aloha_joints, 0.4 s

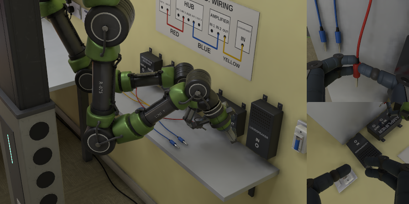R joints 42 -12 142 0 -98 -92, 410 -394 258, 72 22 -66, 23 82 53, 23, tips 0 -21 129, 12 19 131, -12 19 131. L joints -40 16 83 -18 -66 -141, 513 -118 68, -5 -9 -99, 100 -9 -4, 3, tips 0 9 124, 12 -10 130, -12 -13 131. Torso joints 682. Base. Camera -520 -1276 1070, 50 71 -50, 82 -57 1
[-0.694, 0.285, 1.450, -0.317, -1.151, -2.456, 0.02, 0.000, 0.009, 0.124, 0.012, -0.010, 0.130, -0.012, -0.013, 0.131, 0.730, -0.205, 2.482, 0.006, -1.708, -1.608, 0.18, 0.000, -0.021, 0.129, 0.012, 0.019, 0.131, -0.012, 0.019, 0.131, 0.682, 0.000, 0.000, 0.000]

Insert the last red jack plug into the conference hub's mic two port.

[-0.568, 0.235, 1.579, -0.237, -1.331, -2.291, 0.00, 0.000, -0.011, 0.110, 0.012, 0.009, 0.117, -0.012, 0.009, 0.116, 0.730, -0.205, 2.482, 0.005, -1.709, -1.608, 0.18, 0.000, -0.021, 0.129, 0.012, 0.020, 0.131, -0.012, 0.020, 0.131, 0.682, 0.000, 0.000, 0.000]
